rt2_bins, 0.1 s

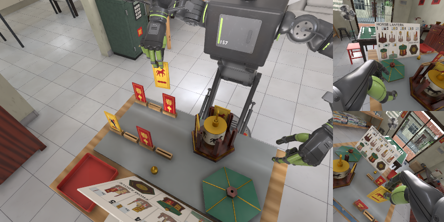R 406 -187 315, 6 2 -100, 98 20 7, 0, tips 15 40 125, 24 54 126, 7 54 126, -10 40 58, -21 40 53. L 469 276 163, 0 -65 -76, -100 0 1, 34, tips 15 -13 124, 15 -80 125, 6 -44 74, -10 -40 66, -21 -39 60. Base. Camera 876 152 732, -53 -37 -76, -50 86 -8

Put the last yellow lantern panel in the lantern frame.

0 132 146 134 128 128 140 254 128 128 128 128 128 128 128 128 128 128 129 127 128 129 127 128 128 128 128 128 128 165 128 128 128 128 128 128 128 128 128 128 128 128 128 128 128 128 128 128
